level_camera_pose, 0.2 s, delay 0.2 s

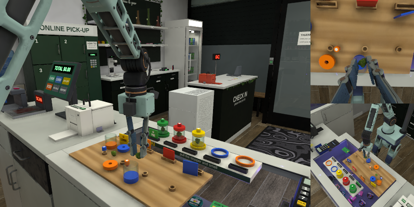R -57 312 619, 1 100 0, 91 -1 -42, 23. Base. Camera 420, 0 25 97, 100 1 0
R486578405501600500591499458023 B500500500

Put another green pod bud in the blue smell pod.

R480578401500600499590499456022
